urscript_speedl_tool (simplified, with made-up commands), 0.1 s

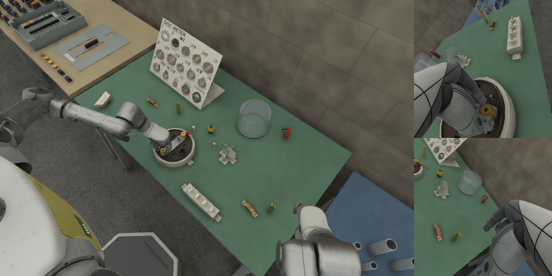R 250 732 169, 0 100 0, 23 0 97, 54, tips 11 2 134, 16 99 135, 7 47 80, -11 43 71. L -191 974 558, -2 100 -1, -98 -1 19, 13, tips 15 -30 134, 17 -72 135, 7 -45 78, -11 -43 70. Base. Camera 1044, 0 84 54, 100 -1 0

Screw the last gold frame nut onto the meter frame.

right: speedl(in_tool([0.000, 0.000, 0.000, 0.00, 0.00, 0.00]), a=5)
right: rq_move(121)
right: set_thumb([0.000, 0.000, 0.000])
right: set_index([0.000, 0.000, 0.000])
right: set_middle([0.000, 0.000, 0.000])
right: set_ring([0.000, 0.000, 0.000])
left: speedl(in_tool([-0.007, 0.002, 0.004, 0.04, 0.04, -0.52]), a=5)
left: rq_move(229)
left: set_thumb([0.010, -0.019, 0.000])
left: set_index([0.001, 0.027, 0.001])
left: set_middle([0.000, 0.000, 0.000])
left: set_ring([0.000, 0.000, 0.000])
set_base([0.000, 0.000, 0.00])
